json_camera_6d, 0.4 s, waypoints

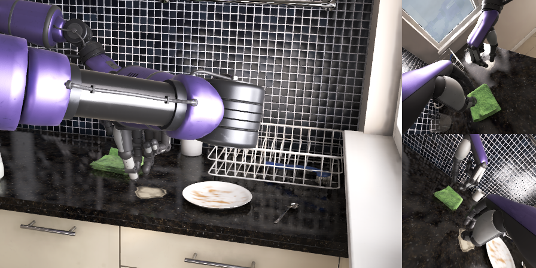R -186 104 1615, 2 90 43, 32 -41 85, 23, tips 26 57 218, 41 106 219, 11 106 219, -17 70 115, -37 68 104. L -274 -17 1792, -1 97 26, -92 -11 37, 22, tips 26 -58 218, 42 -106 220, 11 -106 219, -17 -70 115, -37 -68 104. Camera 614, 4 -96 -27
{"right": {"position": [-0.186, 0.104, 1.615], "rotation": [-0.948, -0.121, 0.294, 0.318, -0.413, 0.854], "gripper": 0.023, "thumb": [0.026, 0.057, 0.218], "index": [0.041, 0.106, 0.219], "middle": [0.011, 0.106, 0.219], "ring": [-0.017, 0.070, 0.115], "little": [-0.037, 0.068, 0.104]}, "left": {"position": [-0.274, -0.017, 1.792], "rotation": [-0.385, 0.239, -0.891, -0.923, -0.107, 0.370], "gripper": 0.022, "thumb": [0.026, -0.058, 0.218], "index": [0.042, -0.106, 0.220], "middle": [0.011, -0.106, 0.219], "ring": [-0.017, -0.070, 0.115], "little": [-0.037, -0.068, 0.104]}}

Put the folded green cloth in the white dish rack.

{"right": {"position": [-0.186, 0.104, 1.615], "rotation": [-0.948, -0.121, 0.294, 0.318, -0.413, 0.854], "gripper": 0.023, "thumb": [0.027, 0.057, 0.218], "index": [0.041, 0.107, 0.219], "middle": [0.011, 0.106, 0.219], "ring": [-0.018, 0.071, 0.114], "little": [-0.037, 0.068, 0.104]}, "left": {"position": [-0.257, -0.003, 1.790], "rotation": [-0.393, 0.232, -0.890, -0.918, -0.144, 0.368], "gripper": 0.034, "thumb": [0.026, -0.048, 0.218], "index": [0.042, -0.116, 0.220], "middle": [0.011, -0.116, 0.219], "ring": [-0.017, -0.070, 0.115], "little": [-0.037, -0.068, 0.104]}}
